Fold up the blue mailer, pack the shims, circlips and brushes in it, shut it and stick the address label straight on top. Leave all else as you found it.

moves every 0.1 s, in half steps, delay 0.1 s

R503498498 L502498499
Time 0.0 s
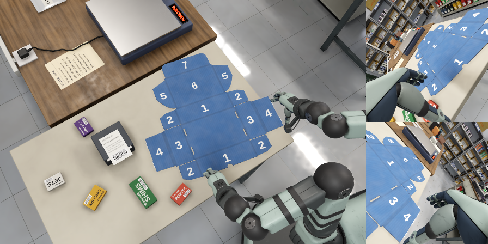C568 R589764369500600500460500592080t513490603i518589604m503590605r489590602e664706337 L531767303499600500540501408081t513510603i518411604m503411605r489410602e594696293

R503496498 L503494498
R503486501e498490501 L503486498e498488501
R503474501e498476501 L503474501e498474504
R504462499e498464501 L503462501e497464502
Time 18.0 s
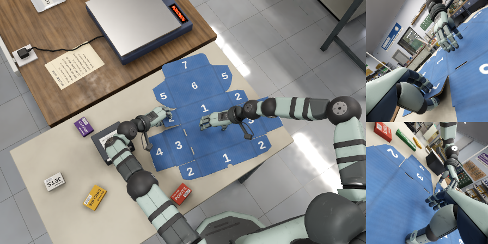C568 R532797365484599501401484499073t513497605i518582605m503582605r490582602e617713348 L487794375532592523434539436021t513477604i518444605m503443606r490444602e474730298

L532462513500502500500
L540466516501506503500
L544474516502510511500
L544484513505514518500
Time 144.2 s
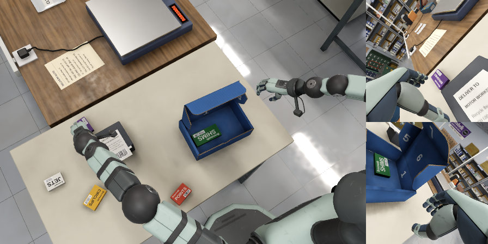C568 R576770393484598508412483543038t512514604i518565605m503565605r490565602e664695355 L415774353500600500561500421080t512507604i518414605m503414605r489414602e473698283

B542504500
B536504499
B526503499
B514502500
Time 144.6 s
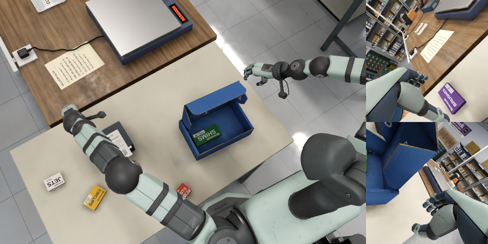C568 R567771407485599508412483544038t512514604i518565605m503565605r490565602e656695367 L406775367501600500561500421080t512507604i518414605m503414605r489414602e464697296

hold
hold
hold
hold
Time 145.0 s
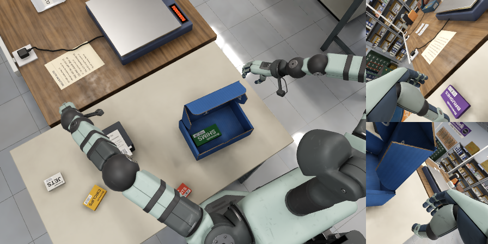C568 R567770406484598508412482543038t512514604i518565605m503565605r490565602e655695368 L406774366500600501561500421080t512507604i518414605m503414605r489414602e464697297

hold
hold
hold
hold
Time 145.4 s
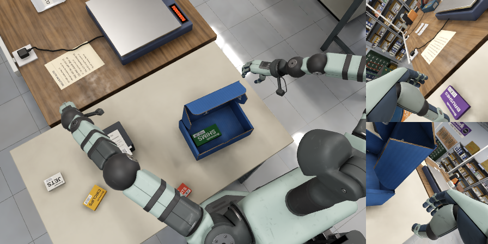C568 R566770407485598508412483544038t512514604i518565605m503565605r490565602e655695368 L405774367500600500561500421080t512507604i518414605m503414605r489414602e464698297

hold
hold
L500518500t500503499i500498499m500497500r500497500
L500538500
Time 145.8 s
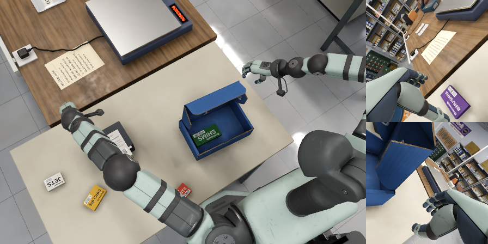C568 R567770407484598508412483544038t512514604i518565605m503565605r490565602e655695368 L405776367500600500561500421081t512507604i518414605m503414606r489413602e463699297

L500560500500498500500
L498572499i500497499
L500574497499498502500
L500566497
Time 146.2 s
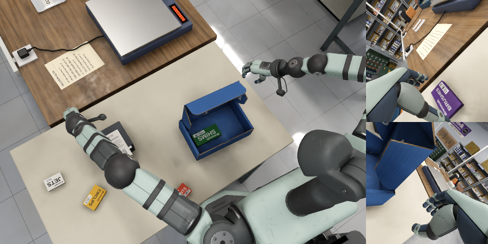C568 R566770407484598508412483544038t512514604i518565605m503565605r490565602e655695368 L405790367500600500562500422081t512510603i518414605m503412605r489411602e462709300

L501554498
L501538496
L503520497
hold
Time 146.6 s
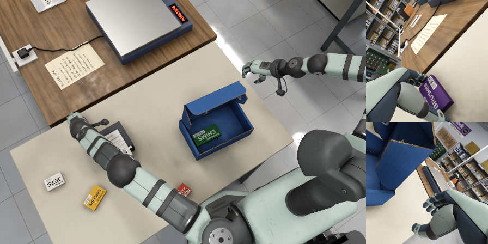C568 R567770407484598508412482544038t512514604i518565605m503565605r490565602e655695368 L404798367499600500562501422081t512510603i518414605m503412605r489411602e462716302

hold
hold
L503502497t500494501i500501500m500502500r500502500
L503500497t500491501i500504500m500505500r500505500
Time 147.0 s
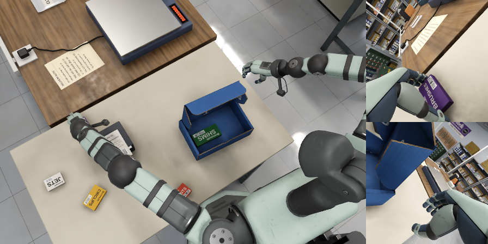C568 R567770407484598508412483544038t512514604i518565605m503565605r490565602e655695368 L405799367499600501562501422081t512508604i518415606m503412605r489412602e462716302

L501498496i500503500
Lt500494500i500500499m500506500r500505500
Lt500500501i500494498m500506500r500505500
Lt500501500m500506500r500505500
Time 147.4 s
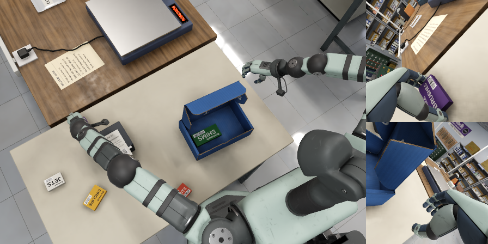C568 R567770407484598508412483544038t512514604i518565605m503565605r490565602e655695368 L405798367500600500562500422073t512503604i517418606m503418605r489419602e462715302

Lm500506500r500505500
Lt500501500m500506501r500505500
Lm500506501r500505500
Lr500505500
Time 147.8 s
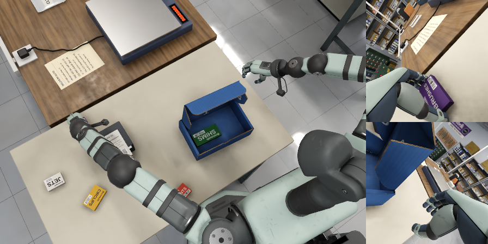C568 R567770407484598508412483544038t512514604i518565605m503565605r490565602e655695368 L404798367500600500562500422073t512505604i517416606m503423605r489424602e462715302

Lm500505500r500499500
Lm500505500r500499500
Lt500498501i500497499m501500500
Lt500493501i501500500m500501500
Lt500488502i500502501m500503500r500501500
Lt500487502i500503501m500504500
